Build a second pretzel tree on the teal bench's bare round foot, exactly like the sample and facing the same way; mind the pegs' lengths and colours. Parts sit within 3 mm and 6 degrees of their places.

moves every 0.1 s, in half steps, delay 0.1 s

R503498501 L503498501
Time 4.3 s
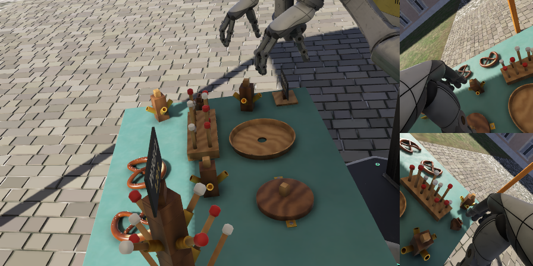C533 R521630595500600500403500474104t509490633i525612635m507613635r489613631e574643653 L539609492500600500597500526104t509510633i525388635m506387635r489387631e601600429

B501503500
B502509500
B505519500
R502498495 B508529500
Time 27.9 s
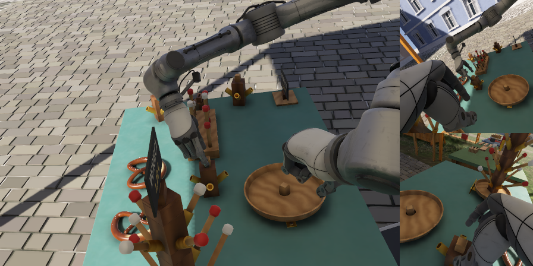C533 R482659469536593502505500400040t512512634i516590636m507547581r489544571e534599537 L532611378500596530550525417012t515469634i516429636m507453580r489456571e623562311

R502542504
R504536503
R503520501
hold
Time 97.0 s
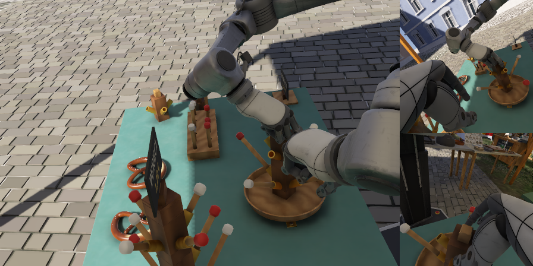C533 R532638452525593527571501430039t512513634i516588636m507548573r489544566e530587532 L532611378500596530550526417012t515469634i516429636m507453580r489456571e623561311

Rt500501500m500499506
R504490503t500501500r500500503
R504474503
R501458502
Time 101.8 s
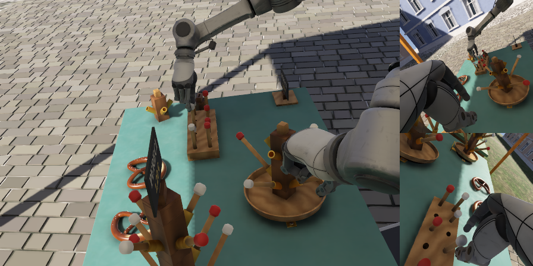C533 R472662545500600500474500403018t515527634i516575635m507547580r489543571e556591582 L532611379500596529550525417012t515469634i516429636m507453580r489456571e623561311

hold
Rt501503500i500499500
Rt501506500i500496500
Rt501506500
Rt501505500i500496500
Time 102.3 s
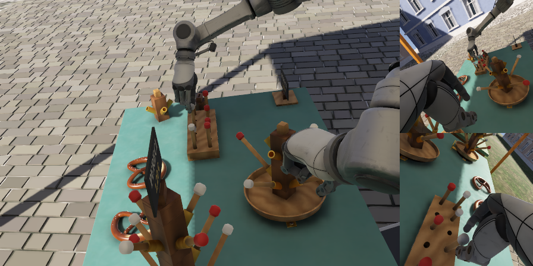C533 R472663545500600500474500403014t515530634i517573635m507547580r489543571e556591582 L532611379500596529550525417012t515469634i516429636m507453580r489456571e623561311

Rt501505500i500496500
Rt501504500i500496500
Rt501504500i500495500
Rt500503499i500497499
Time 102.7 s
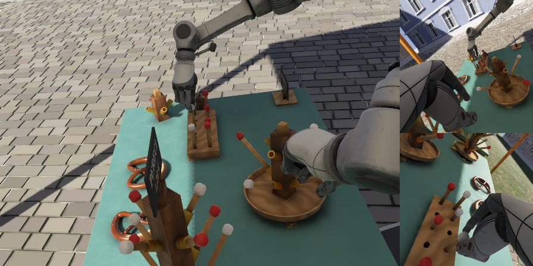C533 R472663545500600500474500403006t516535635i517569636m507547580r489543571e556591582 L532611379500596529550525417012t515469634i516429636m507453580r489456571e623561311

Rt501508497i501492497m500500497r500500498
Rt501514495i502487495r500500497
R504496498t501514495m500500496r500500497
R504482498t501514496m500500497r500500497
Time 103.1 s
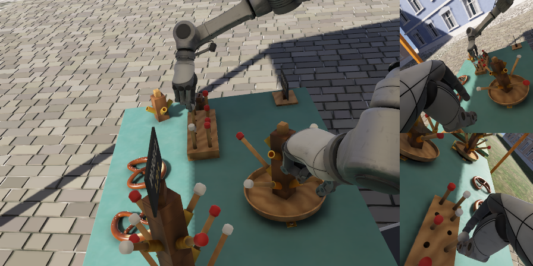C533 R472663545500600500474500403004t516537634i517567635m507547578r489544569e556591582 L532611379500596529550525417012t515469634i516429636m507453580r489456571e623561311

R504464500t501513496m500500497r500500497
R503444501t501513496m500500497r500500497
R504432498t501513496m500500497r500501497
R505416493497502499500t501513496m500500497r500501497
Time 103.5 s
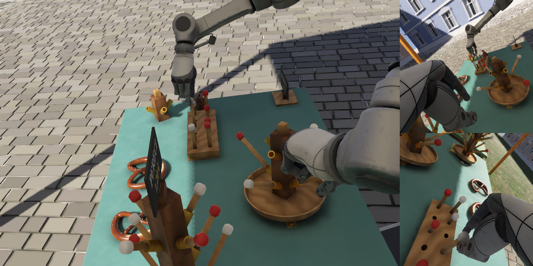C533 R472655545500600500474500403004t516537634i517567635m507547574r489544565e557588584 L532611379500596529550525417012t515469634i516429636m507453580r489456571e623561311

R508404485496502495500t501513496m500500497r500501497
R515400468490504489500t501513496m500500497
R525408447485506483500t501513496m500500497r500501498
R534428428481508478500t501513496m500501498
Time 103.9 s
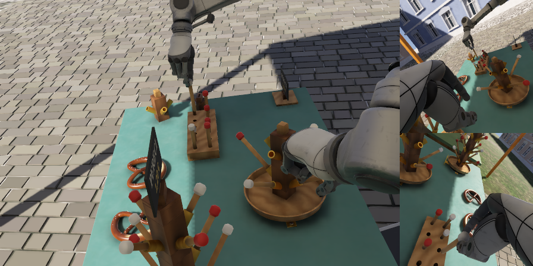C533 R474636540505600496472497404004t516537634i517567635m507547570r489545562e558578587 L532611379500596529550525417012t515469634i516429636m507453580r489456571e623561311

R538446414476508474500t500513496m500501498r500502499
R544468407474510470500t500513496
R545482406474510470500t500513496
R545488406475510468500t500513496
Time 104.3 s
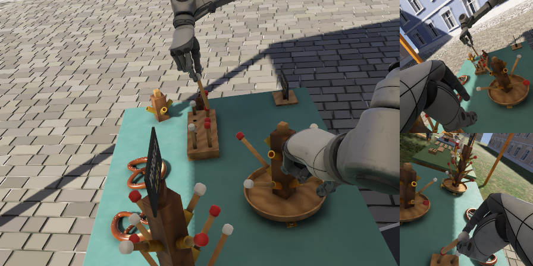C533 R483627522522595479464488408005t516537634i517567635m507548568r489547560e557576587 L532611379500596529550525417012t515469634i516429636m507453580r489456571e623561311

R545488405475510468500t500513496
R546490404475510468500t500513496
R547492406476510469500t500513496
R547496406476508469500t500513496
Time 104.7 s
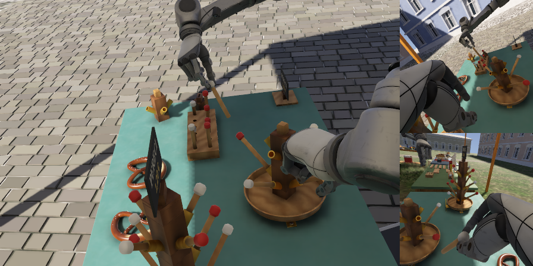C533 R492624502541583462454482413005t516537634i517567635m507548568r489547560e556582585 L532611379500596529550525417012t515469634i516429636m507453580r489456571e623561311

R548498407479506470500t500513496
R549508414483506475500t500513496
R548514425486506480500t500513496
R539518448490504489500t500513496
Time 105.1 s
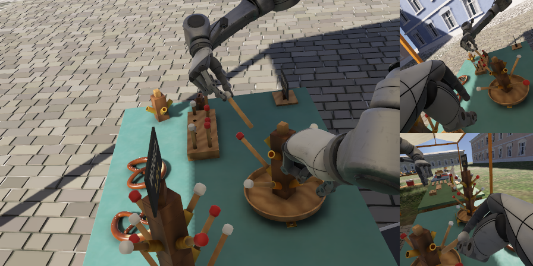C533 R502624482553568450446481418005t516537634i517567635m507548568r489547560e555589581 L532611379500596529550525417012t515469634i516429636m507453580r489456571e623561311

R527518469496502495500t500513496
R514510487t500513496
R505504497t500513496
Rt500513496
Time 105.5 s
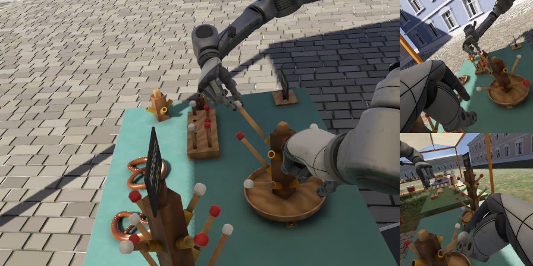C533 R506627476555564447445480419005t516537634i517567635m507548568r489547560e555593580 L532611379500596529550525417012t515469634i516429636m507453580r489456571e623561311

Rt500513496
Rt500513496
Rt500513496
Rt500513496
R504498503t500513496
Rt500513496
Rt500513496
Rt500513496
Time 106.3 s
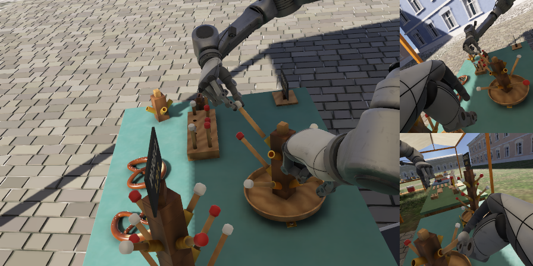C533 R507627477555564447445480419005t516537634i517567635m507548568r489547560e556594581 L532611379500596529550525417012t515469634i516429636m507453580r489456571e623561311

Rt500513496
R501500502499500498500t499513496
R503500505496502497500t499513496
R506502504495502498500t499513496
R509504500t499513496
R509504496t499513496
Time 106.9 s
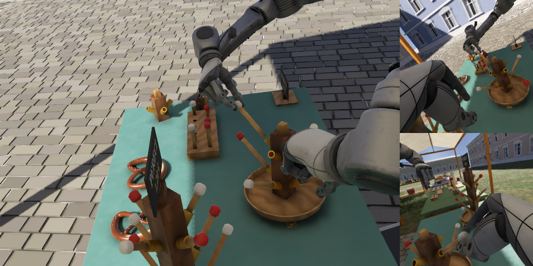C533 R507628477555563445444479420005t516537634i517567635m507548568r489547560e557595581 L532611379500596530550525417012t515469634i516429636m507453580r489456571e623561311

R508506494t499513496
R508506494t499513496
R508506494t499513496
R507504496t499513496
